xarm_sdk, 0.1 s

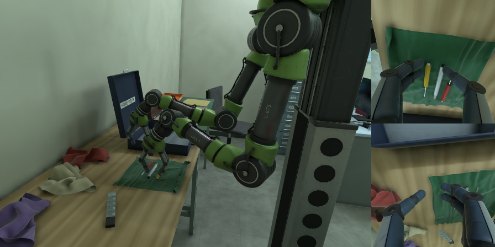R 610 -144 908, 0 9 -100, -100 -1 0, 30, tips 0 -24 145, 12 23 146, -12 23 147. L 475 34 874, -1 -2 -100, 100 6 -1, 37, tips 0 28 146, 12 -26 146, -12 -26 147. Base. Camera 219 847 1356, 15 -94 -31, -98 -18 5
right.set_servo_cartesian([610.5, -143.8, 907.5, 179.9, 5.0, -89.7])
right.set_gripper_position(199)
right.move_thumb(0.0, -23.8, 145.4)
right.move_index(11.5, 22.7, 146.5)
right.move_middle(-11.5, 23.0, 146.5)
left.set_servo_cartesian([474.9, 34.1, 873.9, -179.6, 1.0, 93.6])
left.set_gripper_position(249)
left.move_thumb(0.0, 27.8, 145.8)
left.move_index(11.5, -26.2, 146.5)
left.move_middle(-11.5, -26.2, 146.7)
base.move(0.0, 0.0, 0.0)

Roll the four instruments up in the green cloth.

right.set_servo_cartesian([610.5, -143.7, 907.5, 179.9, 5.0, -89.7])
right.set_gripper_position(198)
right.move_thumb(0.0, -23.8, 145.3)
right.move_index(11.5, 22.8, 146.4)
right.move_middle(-11.5, 23.2, 146.5)
left.set_servo_cartesian([486.4, 90.2, 877.3, -179.7, 0.5, 98.1])
left.set_gripper_position(248)
left.move_thumb(0.0, 27.9, 145.8)
left.move_index(11.5, -26.1, 146.4)
left.move_middle(-11.5, -26.0, 146.6)
base.move(-0.1, -0.1, 0.0)
